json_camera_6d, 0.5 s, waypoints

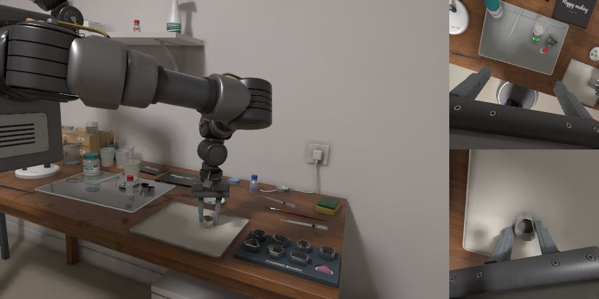R -48 210 941, -6 97 22, -98 -2 -18, 38. L -469 -209 1005, 1 89 46, 96 12 -26, 110. Base. Camera 1209, 6 -97 -22
{"right": {"position": [-0.048, 0.210, 0.941], "rotation": [0.170, 0.228, -0.959, -0.984, -0.017, -0.179], "gripper": 0.038}, "left": {"position": [-0.469, -0.209, 1.005], "rotation": [0.285, -0.443, 0.850, 0.958, 0.118, -0.260], "gripper": 0.110}, "base": [0.000, 0.000, 0.000]}

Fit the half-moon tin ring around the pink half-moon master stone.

{"right": {"position": [-0.049, 0.217, 0.942], "rotation": [0.170, 0.229, -0.958, -0.984, -0.016, -0.179], "gripper": 0.038}, "left": {"position": [-0.469, -0.209, 1.005], "rotation": [0.285, -0.443, 0.850, 0.958, 0.118, -0.260], "gripper": 0.110}, "base": [0.000, 0.000, 0.000]}
